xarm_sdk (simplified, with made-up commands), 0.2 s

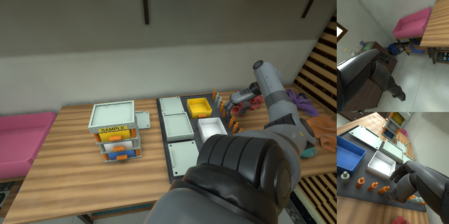R 96 -758 106, -1 0 -100, 92 40 -1, 37, tips 17 20 123, 26 73 125, 6 74 124, -13 40 66. L 427 269 244, 0 0 -100, -100 0 0, 96, tips 17 13 122, 29 -106 123, 6 -107 125, -18 -107 121. Base. Head -61 42. Camera 91 -73 655, 36 -65 -67, -87 -49 0
right.set_servo_cartesian([96.0, -757.8, 106.2, -179.7, -0.3, 113.7])
right.set_gripper_position(330)
right.move_thumb(16.6, 20.0, 123.0)
right.move_index(25.9, 73.5, 125.1)
right.move_middle(5.6, 74.1, 124.2)
right.move_ring(-13.1, 40.3, 66.5)
left.set_servo_cartesian([427.5, 269.1, 244.1, 180.0, 0.0, -90.0])
left.set_gripper_position(850)
left.move_thumb(16.9, 12.7, 121.9)
left.move_index(29.1, -106.0, 123.5)
left.move_middle(5.6, -106.9, 124.6)
left.move_ring(-18.0, -107.0, 121.0)
base.move(0.0, 0.0, 0.0)
head.move(-60.7, 42.1)

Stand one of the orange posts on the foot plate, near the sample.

right.set_servo_cartesian([95.7, -757.5, 100.5, -179.7, -0.3, 113.6])
right.set_gripper_position(323)
right.move_thumb(16.6, 21.1, 123.5)
right.move_index(25.9, 71.5, 125.1)
right.move_middle(5.6, 73.1, 124.7)
right.move_ring(-13.2, 40.3, 66.3)
left.set_servo_cartesian([427.6, 269.1, 244.1, 180.0, 0.0, -90.0])
base.move(-0.3, 0.0, 0.0)
